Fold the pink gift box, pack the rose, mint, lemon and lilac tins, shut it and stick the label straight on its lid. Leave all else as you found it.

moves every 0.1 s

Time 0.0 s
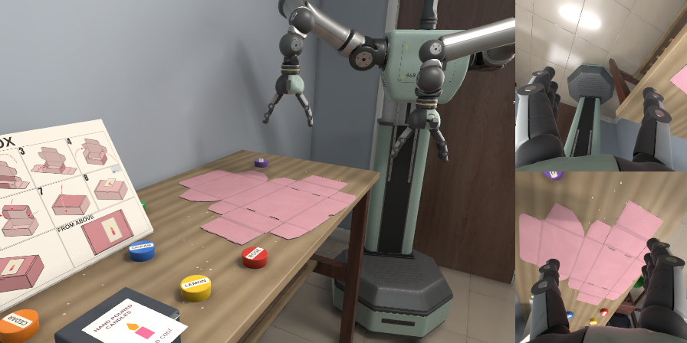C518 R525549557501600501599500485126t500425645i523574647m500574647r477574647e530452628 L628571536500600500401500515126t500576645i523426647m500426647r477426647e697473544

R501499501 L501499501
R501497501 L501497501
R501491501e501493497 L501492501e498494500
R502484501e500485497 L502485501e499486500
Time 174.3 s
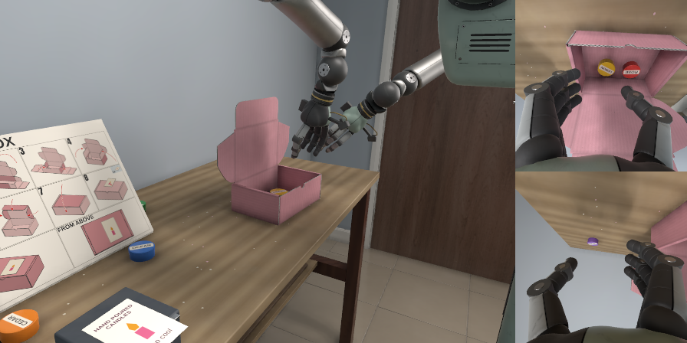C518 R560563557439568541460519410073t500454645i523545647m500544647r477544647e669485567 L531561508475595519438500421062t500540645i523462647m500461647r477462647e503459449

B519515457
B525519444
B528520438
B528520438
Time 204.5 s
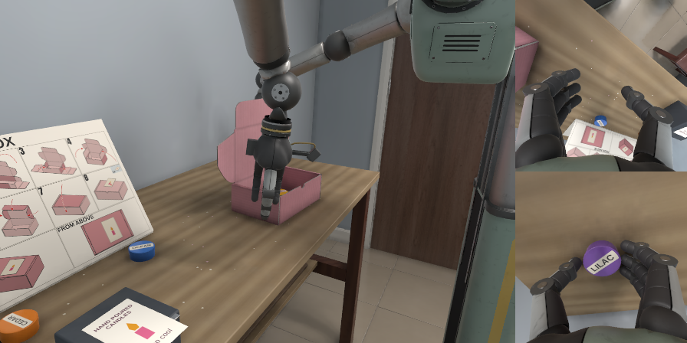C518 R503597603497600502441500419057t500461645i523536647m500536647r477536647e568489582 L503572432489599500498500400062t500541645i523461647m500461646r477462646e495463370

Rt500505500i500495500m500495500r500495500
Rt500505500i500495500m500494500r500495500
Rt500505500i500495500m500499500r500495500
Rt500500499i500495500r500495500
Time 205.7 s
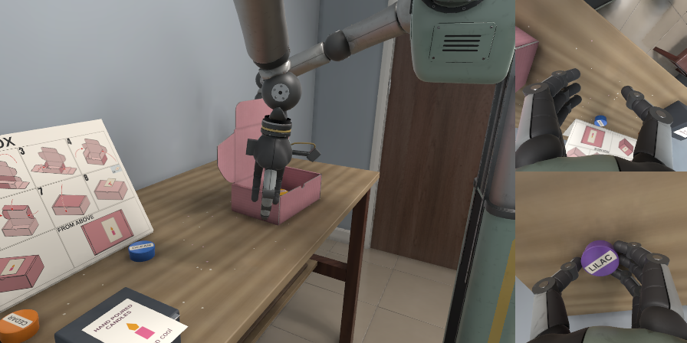C518 R503597603497600502441500419052t500463645i523527647m500533647r477520647e568489582 L503572432489599500498500400062t500541645i523461647m500461646r477462646e495463370

Rt500509499i500495499m500495499r500498499
Rt500513498i500493499m500494499r500497498
Rt500512498i500494499r500496498
Rt500512498i500493499m500493499r500494499
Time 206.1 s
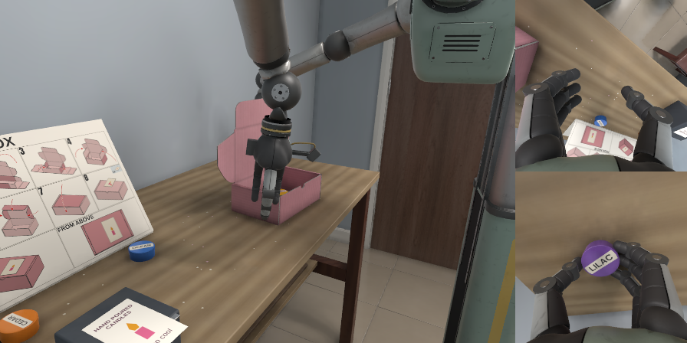C518 R503597603497600502441500419049t500466645i523526647m500532647r477519646e568489582 L503572432489599500498500400062t500541645i523461647m500461646r477462646e495463370

Rm500492499
Rr500495499
Ri500492498
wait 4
R502498499
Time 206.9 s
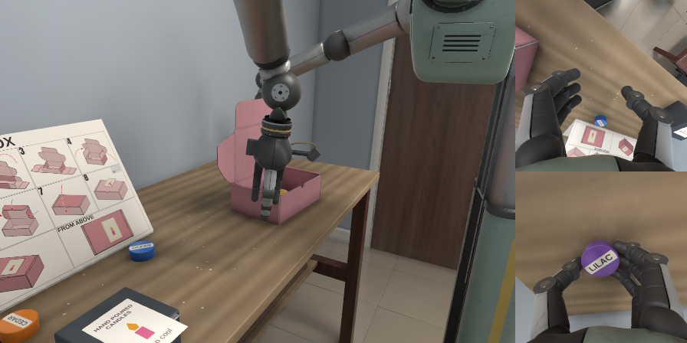C518 R503597603497600502441500419048t500466645i523525647m500531647r477518647e568489582 L503572432489599500498500400062t500541645i523461647m500461646r477462646e495463370

hold
hold
hold
R502477499
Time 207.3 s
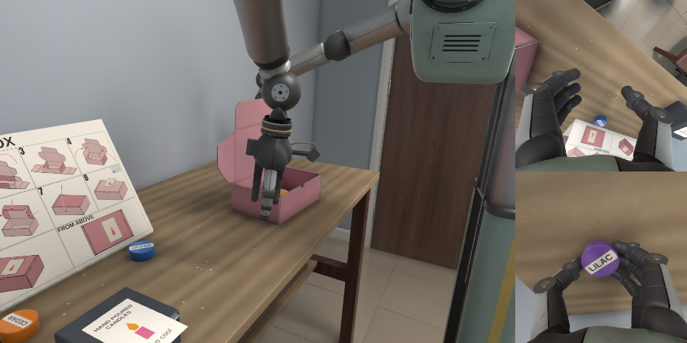C518 R504597603497600502441500419048t500466645i523525647m500531647r477518647e568488582 L503572432489599500498500400062t500541645i523461647m500461646r477462646e495463370

R503457498
R507453496
R513460491499499500500
R523469483
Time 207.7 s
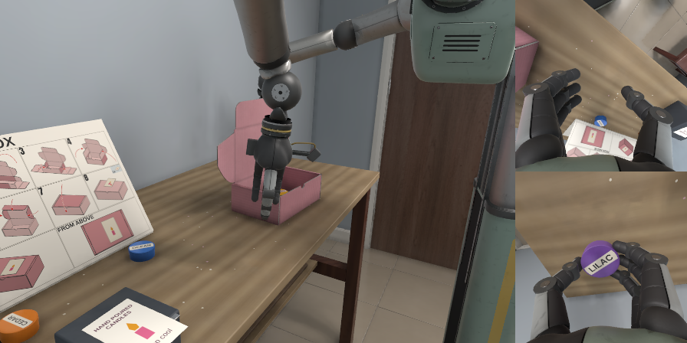C518 R507578600496600502441500419047t500466645i523525647m500531647r477518646e576479590 L503572432489599500498500400062t500541645i523461647m500461646r477462646e495463370

R534479475500500500500e535487519
R540487470
R543490466500500501500
R544492464
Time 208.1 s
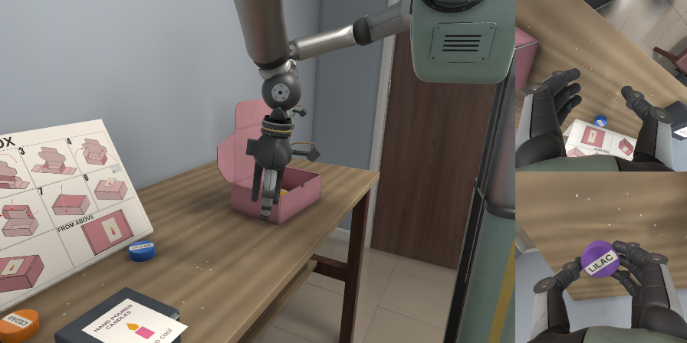C518 R524572587495600503441500419047t500466645i523525647m500531647r477518646e593475598 L503572432489599500498500400062t500541645i523461647m500461646r477462646e495463370

R543492464
R541492462500500500500
R537493458
R531494453500499501500
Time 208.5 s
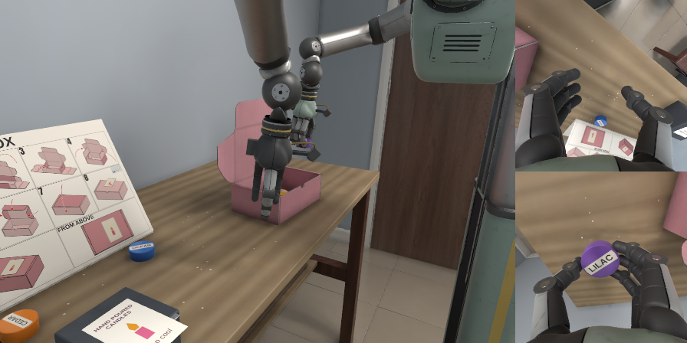C518 R541569570494600504441500419047t500466645i523525647m500531647r477518646e605475600 L503571432489599500498500400062t500541645i523461647m500461646r477462646e495463370

R523495449501499501500e491498499
R513497446e469494495
R501498445500500501500e453491490
R492500445e441488484
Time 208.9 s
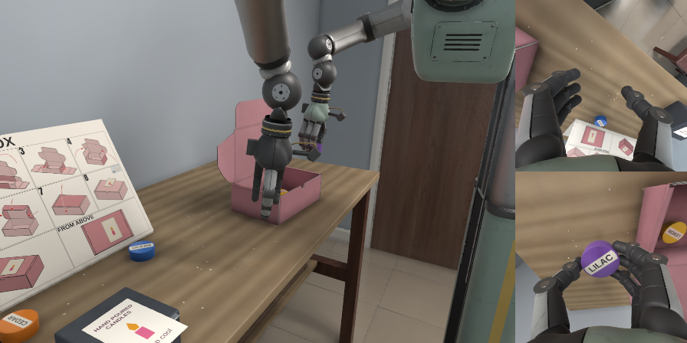C518 R545568547492600505442499419047t500466645i523525647m500531647r477518646e595473599 L503572432489599500498500400062t500541645i523461647m500461646r477462646e495463370

R486500446e432483475
R483501447501500500500e431488468
R480501448e435490461
R478502449500500501500e442492456
